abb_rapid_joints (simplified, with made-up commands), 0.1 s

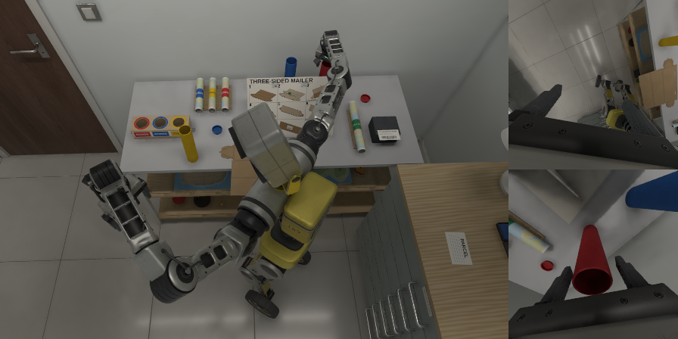R joints 105 85 -128 34 -75 70 -145, 249 -793 202, 1 -17 -98, 100 5 0, 78. L joints -1 132 29 94 136 -107 23, 328 347 553, 0 0 -100, 0 -100 0, 110. Torso joints 465. Base. Camera -188 492 1508, 28 -41 -87, -83 -55 0
T_ROB_R: MoveAbsJ [104.6,84.9,-127.7,33.6,-75.5,70.3,-144.8], v10, fine, tool0;
T_ROB_R: g_MoveTo 78.0;
T_ROB_L: MoveAbsJ [-1.4,131.7,28.8,93.8,135.8,-107.1,22.7], v10, fine, tool0;
T_ROB_L: g_MoveTo 110.0;
Set_torso [465.2];
Set_base [0.0,0.0,0.0];

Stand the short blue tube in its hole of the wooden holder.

T_ROB_R: MoveAbsJ [104.5,84.8,-127.7,33.6,-75.4,70.2,-144.9], v10, fine, tool0;
T_ROB_R: g_MoveTo 51.0;
Set_base [0.0,0.1,0.0];
